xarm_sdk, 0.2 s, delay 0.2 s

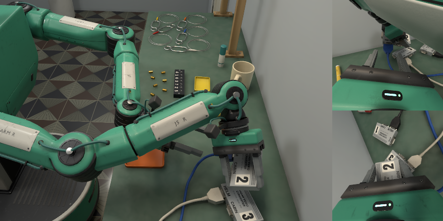R 841 -359 108, 22 -62 -75, -82 29 -49, 65. L 742 -247 118, 96 -23 -18, -28 -92 -27, 57. Camera 669 -753 696, -3 73 -68, 100 5 1
right.set_servo_cartesian([841.2, -358.8, 108.0, -147.1, -26.4, -125.6])
right.set_gripper_position(499)
left.set_servo_cartesian([742.2, -247.2, 117.9, -123.9, -70.9, -71.3])
left.set_gripper_position(444)

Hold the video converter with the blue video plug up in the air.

right.set_servo_cartesian([834.6, -369.3, 113.2, -146.7, -23.4, -131.1])
right.set_gripper_position(422)
left.set_servo_cartesian([745.6, -259.6, 115.9, -122.7, -71.0, -72.9])
